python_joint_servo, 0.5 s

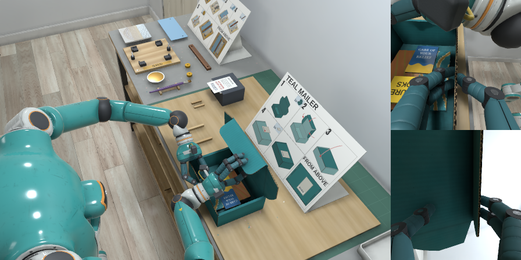R joints 78 34 -88 95 -45 -89 112, 623 -44 198, 93 2 36, -36 -2 93, 70, tips 0 -44 145, 12 43 147, -12 44 147. L joints 57 45 -39 91 102 -61 35, 500 31 68, 0 -82 -58, -100 1 -1, 0, tips 0 7 144, 12 -7 146, -12 -7 146. Torso joints 457. Base. Camera 211 -592 1091, 27 62 -74, 92 -40 0
right.servo_j([1.370, 0.597, -1.535, 1.662, -0.790, -1.553, 1.955])
right.gripper.move(0.070)
right.move_thumb(0.000, -0.044, 0.145)
right.move_index(0.012, 0.043, 0.147)
right.move_middle(-0.012, 0.044, 0.147)
left.servo_j([0.989, 0.787, -0.684, 1.596, 1.780, -1.063, 0.610])
left.gripper.move(0.000)
left.move_thumb(0.000, 0.007, 0.144)
left.move_index(0.012, -0.007, 0.146)
left.move_middle(-0.012, -0.007, 0.146)
torso.move(0.457)
base.move(0.000, 0.000, 0.000)

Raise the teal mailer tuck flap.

right.servo_j([1.434, 0.667, -1.483, 1.836, -0.632, -1.576, 1.837])
right.gripper.move(0.056)
right.move_thumb(0.000, -0.028, 0.145)
right.move_index(0.012, 0.044, 0.147)
left.servo_j([0.992, 0.793, -0.681, 1.602, 1.784, -1.069, 0.616])
left.gripper.move(0.001)
left.move_thumb(0.000, 0.009, 0.144)
left.move_index(0.012, -0.009, 0.146)
left.move_middle(-0.012, -0.009, 0.146)
